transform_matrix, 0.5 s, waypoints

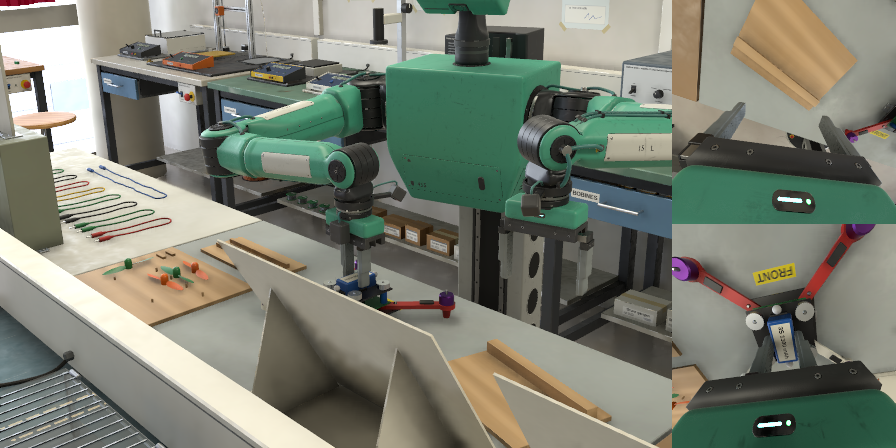R 533 18 81, 0 0 -100, 27 96 0, 31. L 565 384 170, 0 0 -100, -3 -100 0, 110. Base. Camera 1688 824 680, -76 -56 -33, -58 81 -4
right matrix: -0.964 0.268 -0.002 0.533 0.268 0.964 -0.004 0.018 0.001 -0.005 -1.000 0.081; gripper: 0.031
left matrix: 0.999 -0.035 0.000 0.565 -0.035 -0.999 0.003 0.384 0.000 -0.003 -1.000 0.170; gripper: 0.110
base: 0.000 0.000 0.000

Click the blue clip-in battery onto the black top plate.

right matrix: -0.963 0.268 0.000 0.533 0.268 0.963 0.000 0.018 0.000 0.000 -1.000 0.087; gripper: 0.000
left matrix: 0.999 -0.035 0.000 0.564 -0.035 -0.999 0.004 0.384 0.000 -0.004 -1.000 0.171
